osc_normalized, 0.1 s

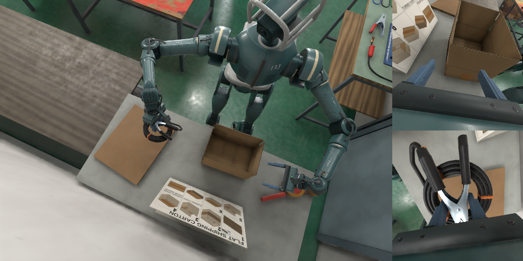R 486 -395 221, 25 7 -96, 95 -22 23, 41. L 552 182 178, -6 -84 -54, -100 6 1, 92. Base. Camera 761 -148 1162, -31 -6 -95, -28 96 3

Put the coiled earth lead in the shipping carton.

[-0.003, 0.127, 0.066, -0.002, -0.038, 0.002, 0.43, 0.000, 0.000, 0.000, 0.000, 0.000, 0.000, -0.68, 0.000, 0.000, 0.000]
